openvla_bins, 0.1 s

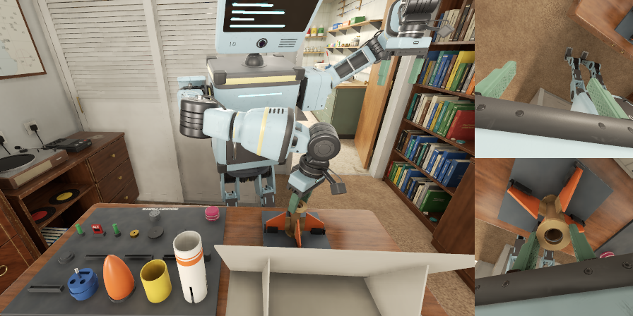R 173 131 615, -11 82 57, -75 31 -58, 46. L 513 -249 694, 2 89 45, -97 12 -20, 110. Base. Camera 521, -2 -89 -45

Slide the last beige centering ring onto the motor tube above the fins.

128 128 128 128 128 128 87 128 128 128 128 128 128 255 128 128 128
